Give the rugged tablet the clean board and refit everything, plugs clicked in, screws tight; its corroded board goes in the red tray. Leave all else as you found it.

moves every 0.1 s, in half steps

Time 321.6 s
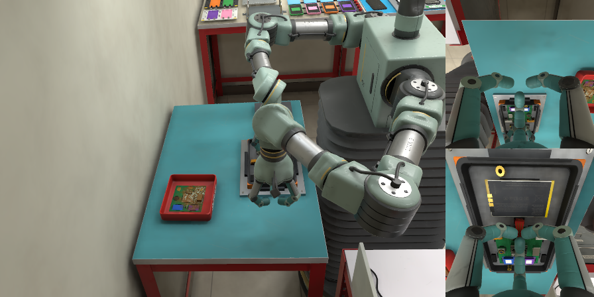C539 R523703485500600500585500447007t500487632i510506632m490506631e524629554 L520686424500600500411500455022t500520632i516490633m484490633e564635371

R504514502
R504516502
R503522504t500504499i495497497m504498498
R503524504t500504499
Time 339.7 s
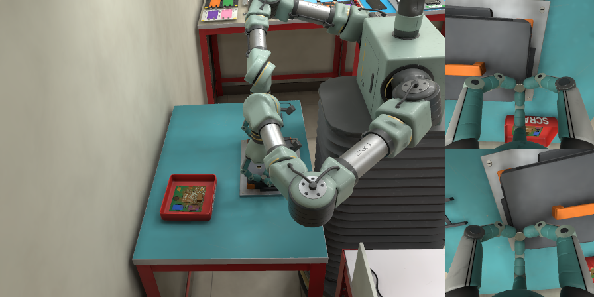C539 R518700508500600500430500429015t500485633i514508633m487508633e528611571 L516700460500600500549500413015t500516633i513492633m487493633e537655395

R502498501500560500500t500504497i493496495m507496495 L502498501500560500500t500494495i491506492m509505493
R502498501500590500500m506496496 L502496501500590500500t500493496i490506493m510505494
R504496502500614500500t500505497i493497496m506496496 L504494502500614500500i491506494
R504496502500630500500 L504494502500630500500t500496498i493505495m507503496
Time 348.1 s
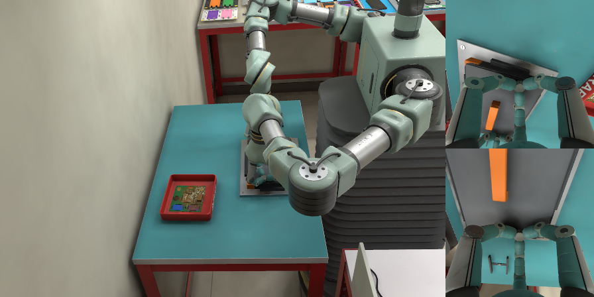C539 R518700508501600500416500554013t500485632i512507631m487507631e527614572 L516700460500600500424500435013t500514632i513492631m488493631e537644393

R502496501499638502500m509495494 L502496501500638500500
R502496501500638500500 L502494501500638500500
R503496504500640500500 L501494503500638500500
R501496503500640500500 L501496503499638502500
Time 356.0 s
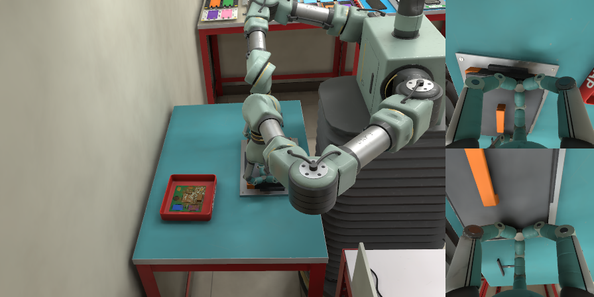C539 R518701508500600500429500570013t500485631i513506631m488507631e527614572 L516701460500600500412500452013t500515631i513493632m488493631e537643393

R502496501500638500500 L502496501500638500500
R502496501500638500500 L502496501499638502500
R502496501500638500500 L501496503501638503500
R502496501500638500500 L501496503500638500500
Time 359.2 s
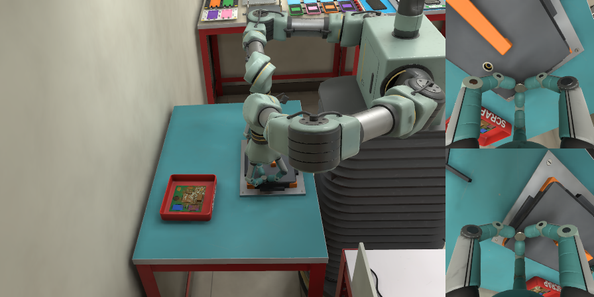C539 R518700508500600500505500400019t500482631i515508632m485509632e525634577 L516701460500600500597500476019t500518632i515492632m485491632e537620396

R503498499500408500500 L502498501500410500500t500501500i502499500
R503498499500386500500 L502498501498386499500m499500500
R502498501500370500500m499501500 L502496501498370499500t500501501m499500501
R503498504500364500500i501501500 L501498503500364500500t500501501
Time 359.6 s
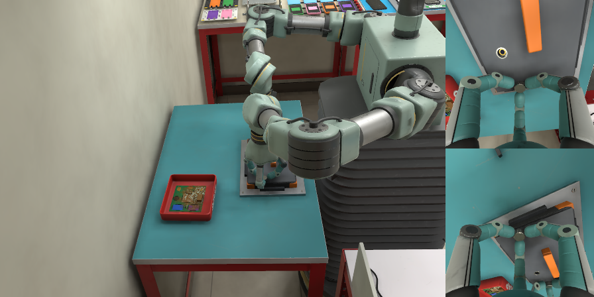C539 R518701508500600500561500421019t500482631i515509632m485509632e525629576 L516701460500600500593500536021t500518632i517491632m484491632e537623395

R503498504500362500500t500499501m498501500 L503496504500362500500
R502496501499362502500 L504498502500362500500
R502496501500362500500 L504496502500362500500
R504498502500362500500 L502498501500362500500e499522497
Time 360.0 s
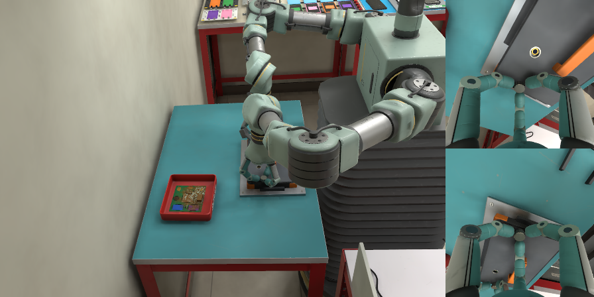C539 R518701508500600500600500490022t500481632i516509632m483510632e525624575 L516701460500600500538500592022t500519633i517491632m484491633e537628394

R502498501500362500500 L502498501500362500500
R504498502498362499500 L502498501500362500500
R502496501498362499500 L502496501500362500500
R501496503500362500500 L504496502500362500500
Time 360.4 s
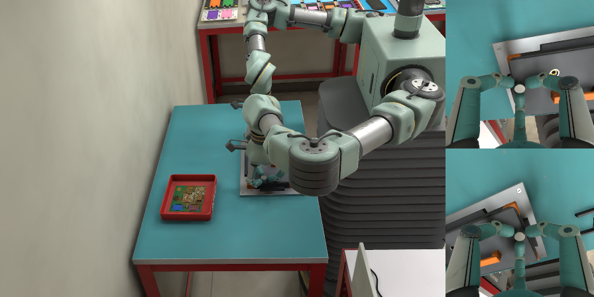C539 R518701508500600500576500566022t500481632i516509632m483510632e526620574 L516701460500600500459500591022t500519633i517491632m484491633e537632393

R502498501500362500500 L503496504500362500500
R501498503500362500500 L501498503500362500500
R504498502500362500500 L502498501498362499500
R501496503500362500500 L502498501498360499500
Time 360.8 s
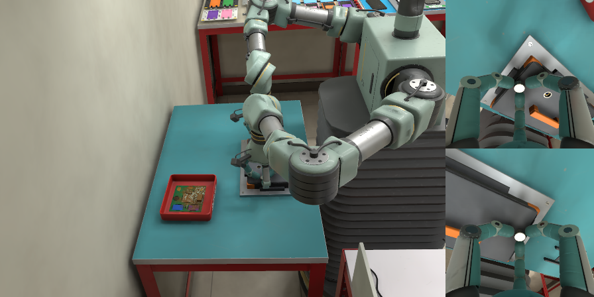C539 R518701508500600500504500600022t500481632i516509632m483510632e527617573 L516701460500600500406500533022t500519633i517491632m484491633e537637393

R502496501498362499500 L502496501500360500500
R504498502498362499500 L504498502500362500500
R502498501500362500500 L502498501500362500500
R504498502500362500500 L502498501500362500500
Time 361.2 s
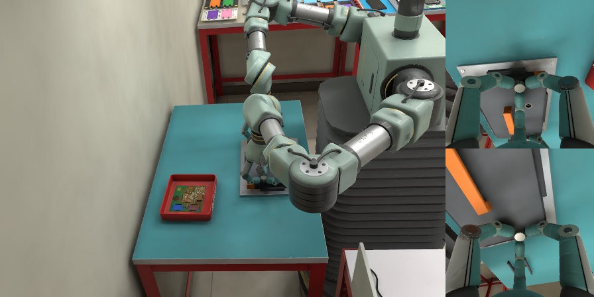C539 R518701508500600500430500572022t500481632i516509632m483510632e527614572 L516701460500600500412500453022t500519633i517491632m484491633e537642393

R502498501500362500500 L501496503500362500500
R501498503500362500500 L503498504500362500500
R501498503500362500500 L503498504500362500500
R502496501498360499500 L502498501500362500500
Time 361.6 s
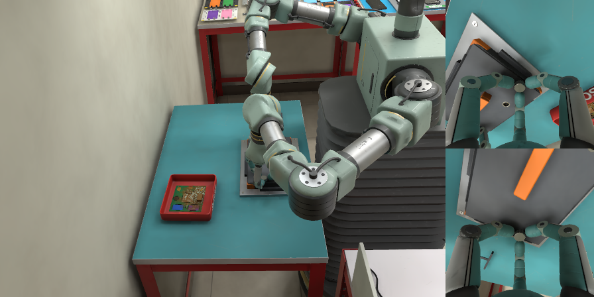C539 R518701508500600500400500498022t500481632i516509632m483510632e528612571 L516701460500600500473500404022t500519633i517491632m484491633e537648394

R504496502498360499500 L502496501500362500500
R504498502500368500500 L502496501500370500500
R504498502500408500500 L504498502500408500500
R502498501500452500500 L504498502500450500500
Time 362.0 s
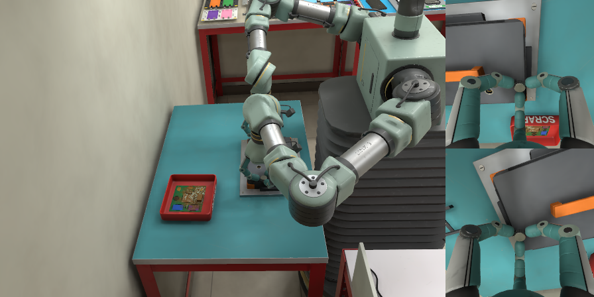C539 R518701508500600500428500431022t500481632i516509632m483510632e528610570 L516701460500600500546500411022t500519633i517491632m484491633e537654394

hold
hold
hold
hold
Rt500505500i496498500m504498500 Lt500495500i496502500m504503500
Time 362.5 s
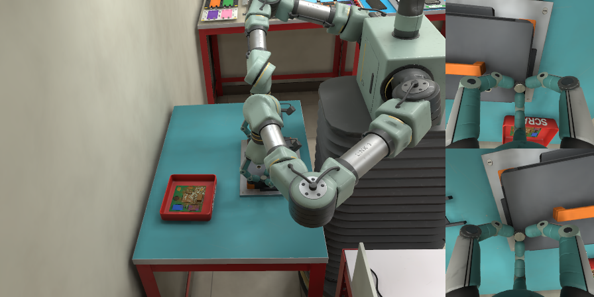C539 R518701508500600500433500426022t500481632i516509632m483510632e528610570 L516701460500600500553500415022t500519633i517491632m484491633e538655395

L501496503500502500500
R504498502500508500500t500505500m504498500 L501496503500508500500t500495500i496502500m504502500
R504498502500518500500t500499500i500500499m500500499 L501498503500518500500t500500499i499500499m502501498
R502498501500538500500t500502498i496498497m504498497 L502498501500538500500t500497497i496502497m505502496
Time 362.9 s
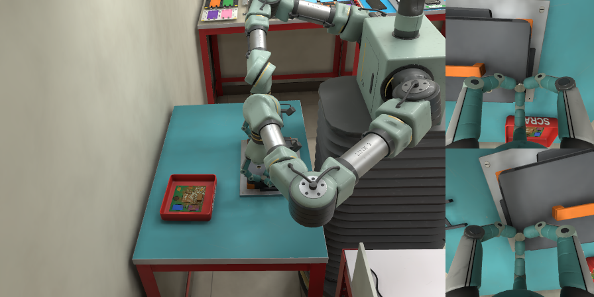C539 R518701508500600500428500430016t500484633i514508632m486509632e528610570 L516701460500600500547500412015t500516633i514492632m486493633e537654395

R502498501500560500500t500505495i492495494m508495494 L502498501500562500500t500494495i493504494m508504493
R501498503499590502500t500507495i491495494m509494493 L502496501500592500500i492505495m509504494
R503496504499614502500m508494494 L501496503499614502500t500496497i495504496m506503496
R503496504500630500500 L501494503499630502500t500497498
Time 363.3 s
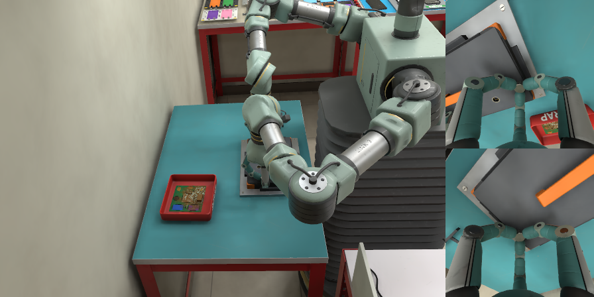C539 R518701508500600500403500476013t500485631i512507631m487508631e528612571 L516701460500600500494500400013t500515631i513493631m488493631e537651394

R504496502500636500500 L502494501499636502500t500496497i494504496m507503496
R503496504500638500500 L502494501500638500500t500495497i493505495m508504495
R504496502500638500500 L502496501500638500500t500494496i492505494m509505494
R503496504500638500500e498508504 L502496501500638500500
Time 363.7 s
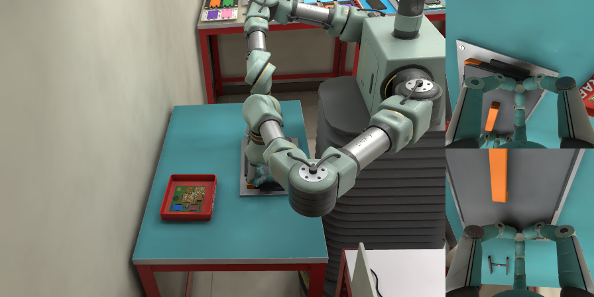C539 R518701508500600500416500554013t500485631i512507631m488508631e527614572 L516701460500600500424500436013t500514631i513492631m488493631e537645393

R502496501500640500500 L502494501500638500500
R501496503500640500500 L502494501500638500500
R502496501500638500500 L502494501500638500500e497460505
R502496501500638500500 L501496503499638502500i493506495m509504494
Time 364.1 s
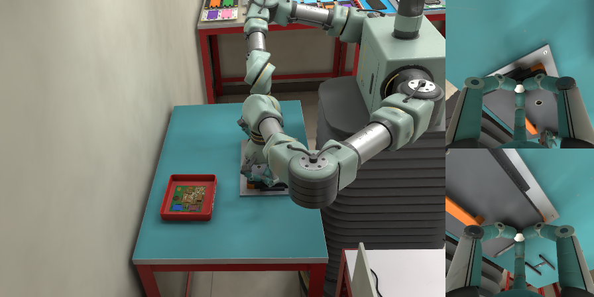C539 R518701508501600500482500598013t500485631i512507631m487507631e527615572 L516701460501600500401501511013t500514631i512492631m487494632e537639393

R502496501500638500500 L501494503499638502500
R502496501500638500500 L501494503500638500500
R502496501502638501500 L501494503500638500500
R502496501502638501500 L501494503500638500500
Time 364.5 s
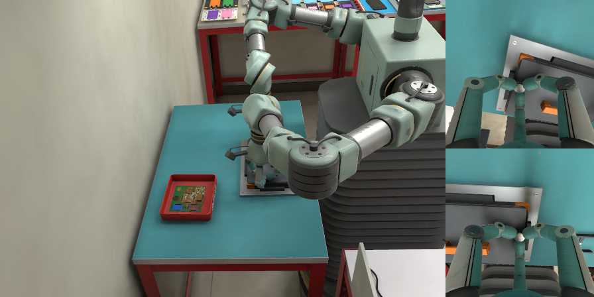C539 R518701508501600500559499581013t500485631i512507631m487507631e527619574 L516701460500600500440501580013t500514631i512492631m488493632e537633394

R502496501502638501500 L501494503502638501500
R502496501499638502500 L501494503502638501500
R502496501499640502500 L501496503500638500500
R502496501499640502500 L503496504499638502500
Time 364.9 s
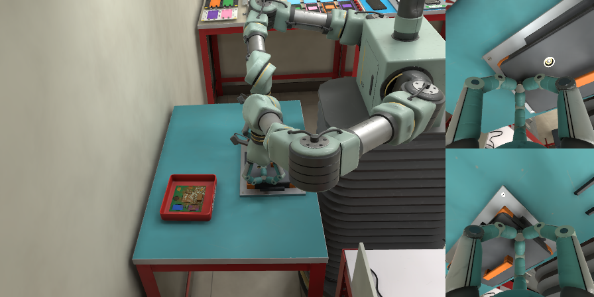C539 R518701508500600500599500512013t500486631i512507631m487508631e526622575 L516701460500600500517500599013t500514631i512493631m487493632e537629394

R502496501500638500500 L503494504500638500500
R502496501500638500500 L501494503500640500500
R502496501500638500500 L501494503500640500500e496468512
R502496501500638500500 L501494503500638500500
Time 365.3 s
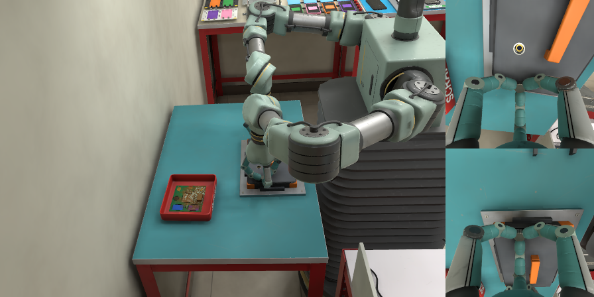C539 R518701508500600500583500444013t500486631i512507631m487508631e525627576 L516701460500600500577500563013t500514631i512493631m487494632e537625395

R502496501500638500500 L503494504500638500500
R502496501500638500500 L503496504500638500500
R502496501500632500500 L503496504500632500500
R502496501500594500500 L504496502500594500500
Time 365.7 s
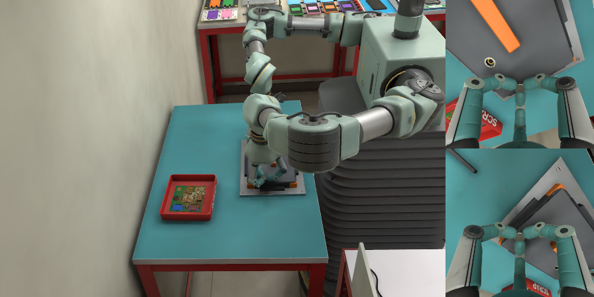C539 R518701508500600500509500400013t500485631i512507631m488507631e525632577 L516701460500600500598500480013t500515631i512493631m487494632e537620396

hold
hold
R501496503500504500500 L504494502500504500500t500495497i495506495m508503495
Lt500497498i497505496m506502496
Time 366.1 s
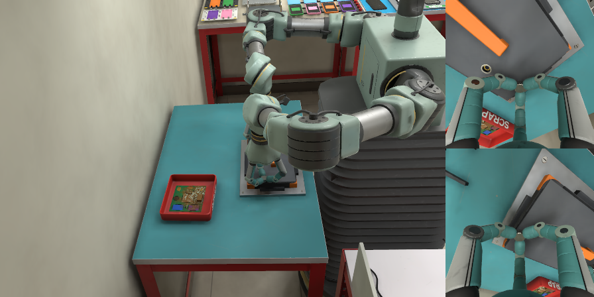C539 R518701508500600500495500400013t500485631i512507631m488507631e525633577 L516701460500600500594500467013t500515632i512493631m487494632e537619397

hold
L501496503
Li496504497
hold
Rt500503498i496497497m504497497 Lt500498499i498502499m503501499
Rt500499500i499500500m501500500 Lt500499500i499500500m500500501
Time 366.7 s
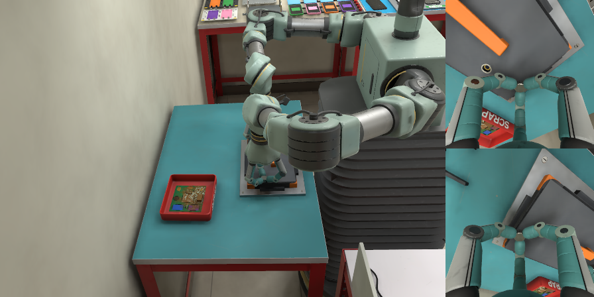C539 R518701508500600500495500400013t500485631i512507631m487508631e525633577 L515701460500600500594500467014t500516632i513494632m487493632e537619397

R504496502500496500500t500498500i501501500m499501500 L504494502500496500500t500501500i501499500m499499500
R504494502500488500500t500497500i502501500m498501500 L504496502500488500500t500503499i503499499m498499499
R504496502500472500500 L504496502500472500500m498499499
R504496502500452500500 L504498502500450500500t500502500i501499500
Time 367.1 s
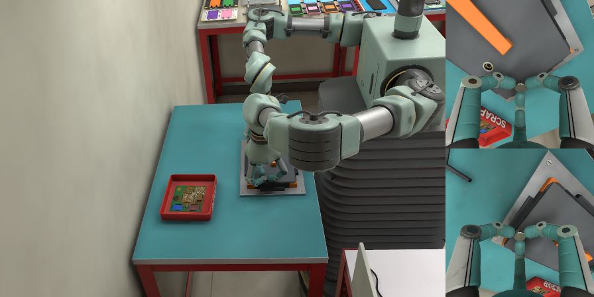C539 R518700508500600500505500400018t500482631i514508631m485509632e525633577 L516701460500600500597500476019t500518631i516493631m485492632e537620396

R502498501500424500500m499500500 L502498501500424500500
R502498501500396500500 L502498501500396500500
R502498501500376500500i501501500 L502498501500378500500m499499500
R501498503499366502500 L502498501498366499500i501499500
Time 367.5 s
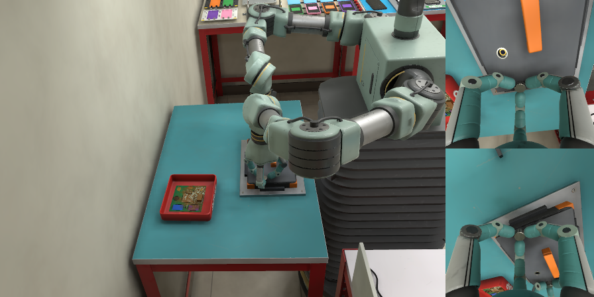C539 R518701508500600500561500421019t500482631i515509631m485509632e525629576 L516701460500600501593500536020t500519632i516492631m484492632e537622395

R503498504500364500500t500499501i502501501m499501501 L502496501498364499500i501499501
R503498504500362500500 L502496501500362500500m499499501
R504498502500362500500m499501501 L504496502500362500500
R502498501500362500500 L504498502500362500500
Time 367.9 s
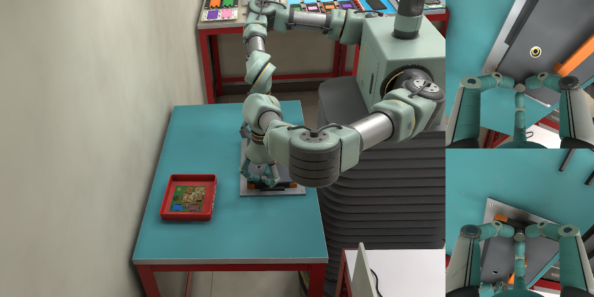C539 R518701508500600500599500490022t500481632i516509632m484510632e526624575 L516700460500600500538500592022t500519632i516491632m483491633e537627394

R502496501500362500500m499500500 L504498502500362500500
R502496501500362500500 L502498501500362500500
R502496501498362499500 L502498501500362500500
R504498502500362500500 L501498503500362500500e496520503
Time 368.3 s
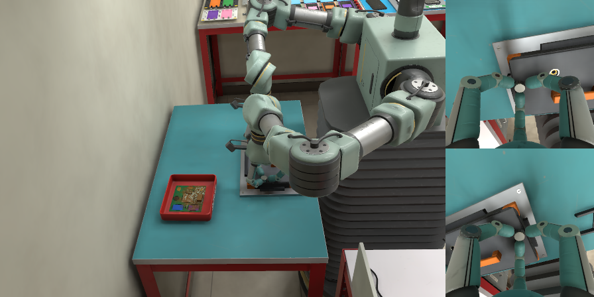C539 R518701508500600500576500565022t500481632i516509632m483510632e526620574 L516701460500600501459500591022t500519632i516491632m483491633e537632393

R502498501500362500500 L501496503500362500500
R503498504500362500500 L502496501498362499500
R504498502500362500500 L502496501500362500500
R501498503500362500500 L504498502500360500500
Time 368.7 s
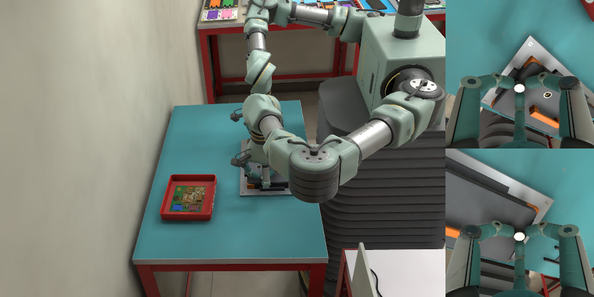C539 R518701508500600500504500600022t500481632i516509632m483510632e527617573 L516700460500600500406500533022t500519632i516491632m483491633e537635393

R502496501500360500500 L504498502500360500500
R502498501500362500500 L502498501500362500500
R502498501500362500500 L502498501500362500500
R504498502500362500500 L501498503500362500500
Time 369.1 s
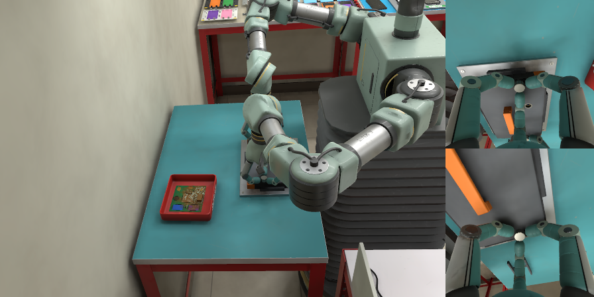C539 R518701508500600500430500572022t500481632i516509632m483510632e527614572 L516701460500600500412500453022t500519632i516491632m483491633e537641393

R504496502498362499500 L501498503500362500500
R503498504500362500500 L503496504500362500500
R501498503500362500500 L502496501500362500500
R502498501500362500500 L504498502500362500500
